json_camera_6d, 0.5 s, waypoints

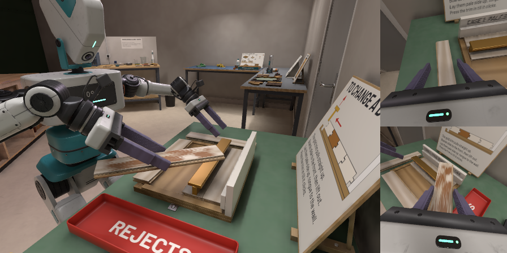R -69 72 497, 77 49 41, 26 35 -90, 62. L 127 13 880, 68 73 -5, -42 33 -85, 86. Base. Camera 368, -1 -93 -36
{"right": {"position": [-0.069, 0.072, 0.497], "rotation": [0.583, -0.800, -0.141, 0.260, 0.348, -0.901], "gripper": 0.062}, "left": {"position": [0.127, 0.013, 0.880], "rotation": [0.604, -0.595, -0.530, -0.420, 0.327, -0.847], "gripper": 0.086}, "base": [0.000, 0.000, 0.000]}

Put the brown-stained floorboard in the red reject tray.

{"right": {"position": [-0.092, 0.113, 0.427], "rotation": [0.599, -0.722, -0.345, -0.107, 0.355, -0.929], "gripper": 0.052}, "left": {"position": [0.127, 0.013, 0.880], "rotation": [0.604, -0.595, -0.530, -0.419, 0.328, -0.847], "gripper": 0.086}, "base": [0.000, 0.000, 0.000]}
